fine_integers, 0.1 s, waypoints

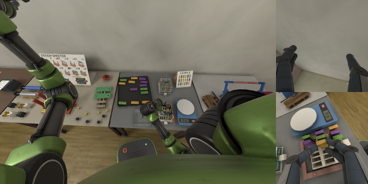R 319 -305 79, -22 -64 -74, -86 48 -15, 20, tips 0 -20 145, 12 20 147, -12 15 145. L 714 346 728, 94 17 28, 26 16 -95, 126, tips 0 75 145, 12 -74 147, -12 -74 147. Base. Head -14 57. Camera 101 -16 781, 53 -13 -84, -24 -97 0
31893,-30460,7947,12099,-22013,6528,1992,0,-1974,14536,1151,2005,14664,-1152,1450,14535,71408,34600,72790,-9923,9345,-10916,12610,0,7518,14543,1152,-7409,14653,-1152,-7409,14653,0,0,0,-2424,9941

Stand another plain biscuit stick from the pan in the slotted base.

31796,-30453,7568,12063,-22123,6662,452,0,-1618,14444,1151,1421,14510,-1151,1427,14529,71405,34587,72794,-9990,9404,-10887,12610,0,7519,14542,1152,-7410,14652,-1151,-7410,14652,24,37,8,-2397,9936
